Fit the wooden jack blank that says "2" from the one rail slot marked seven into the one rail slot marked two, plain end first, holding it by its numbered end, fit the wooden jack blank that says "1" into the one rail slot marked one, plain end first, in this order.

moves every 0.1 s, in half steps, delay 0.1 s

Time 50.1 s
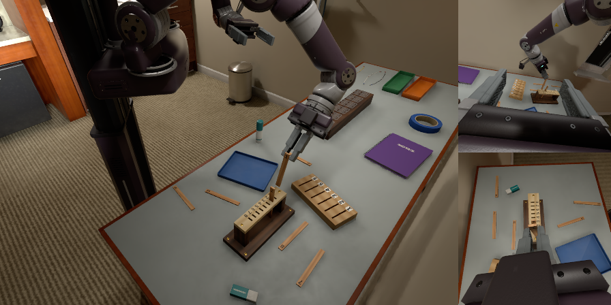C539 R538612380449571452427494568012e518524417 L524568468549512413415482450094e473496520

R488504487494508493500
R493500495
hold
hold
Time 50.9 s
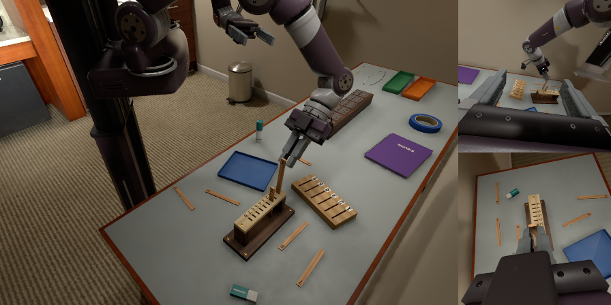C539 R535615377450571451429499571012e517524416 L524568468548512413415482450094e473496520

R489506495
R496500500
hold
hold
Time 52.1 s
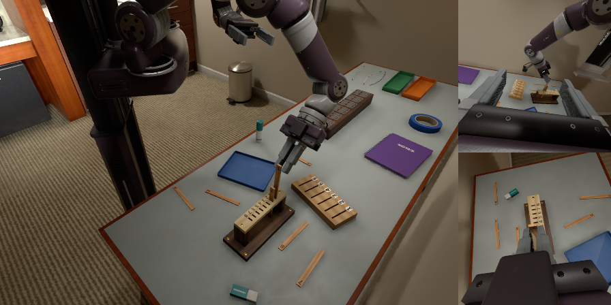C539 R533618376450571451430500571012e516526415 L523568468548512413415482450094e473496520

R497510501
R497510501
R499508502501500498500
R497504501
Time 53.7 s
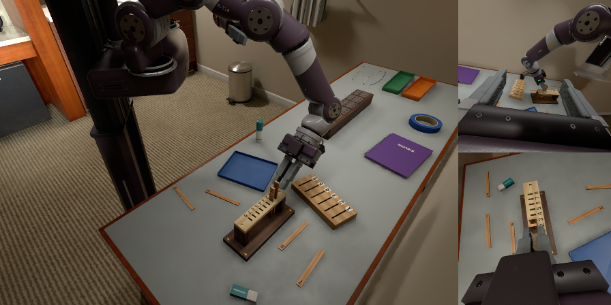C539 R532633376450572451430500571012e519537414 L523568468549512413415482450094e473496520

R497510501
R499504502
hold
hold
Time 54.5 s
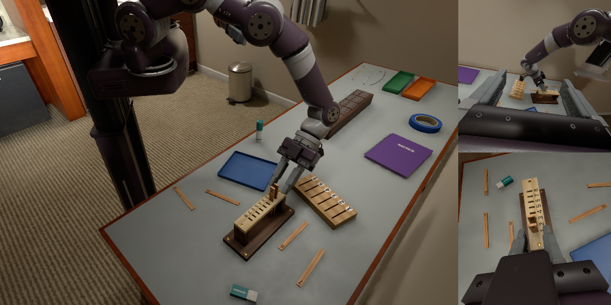C539 R532635376450571451430500571030e519540414 L524568468548512413415482450094e473496520

R502482505
R511456515
R521432524500500500519
R525416528
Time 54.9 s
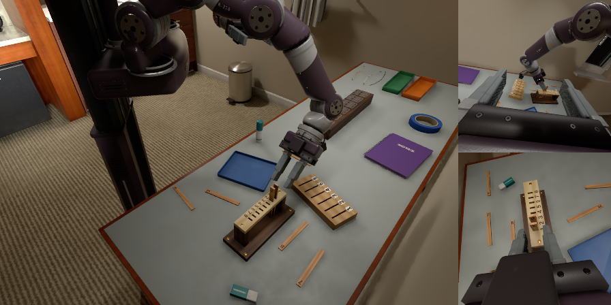C539 R535627378450572451429500571048e519534416 L523568468548512413415482450094e473496520

R525418528500500500512
R519436523
R511458515
R504480506
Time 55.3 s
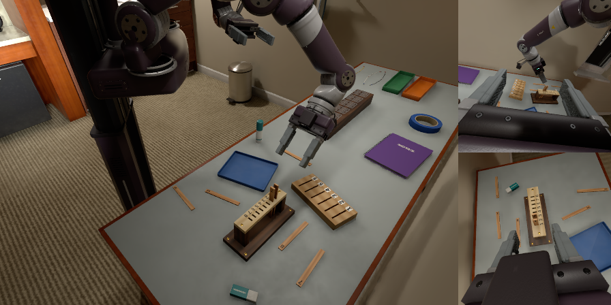C539 R540613383451572451429500571060e518525419 L523568468548512413415482450094e473496520

hold
hold
hold
hold
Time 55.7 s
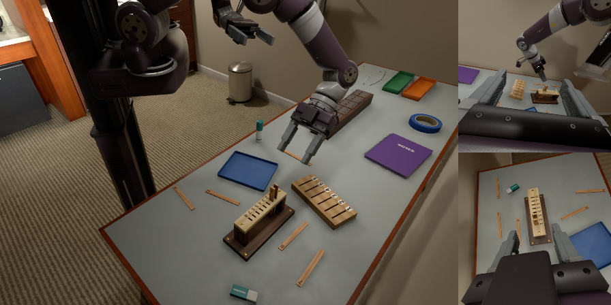C539 R540613383450572451429500571060e518525419 L524568468548512413415482450094e473496520

hold
hold
hold
R497498501
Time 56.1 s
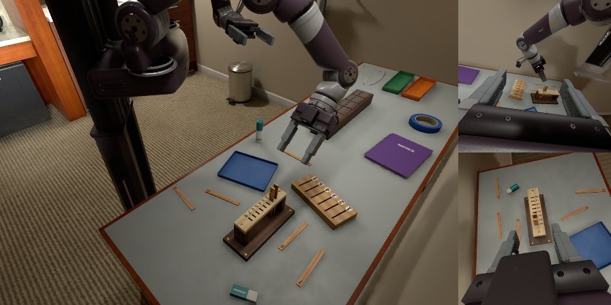C539 R540613383450572451429500571060e518525419 L523568468548512413415482450094e473496520

hold
hold
hold
hold
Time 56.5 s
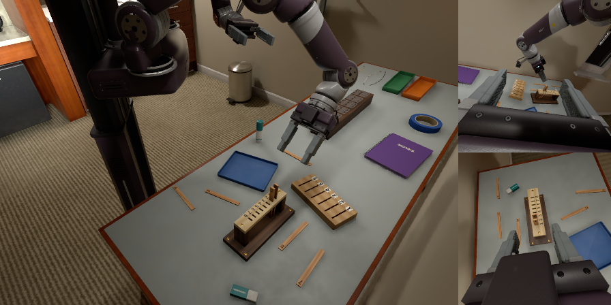C539 R540613383450572451429500571060e518525419 L523568468548512413415482450094e473496520

hold
hold
hold
hold
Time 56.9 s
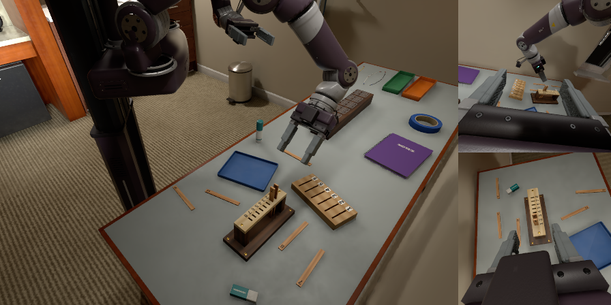C539 R540613383450572451429500571060e518525419 L523568468548512413415482450094e473496520

done
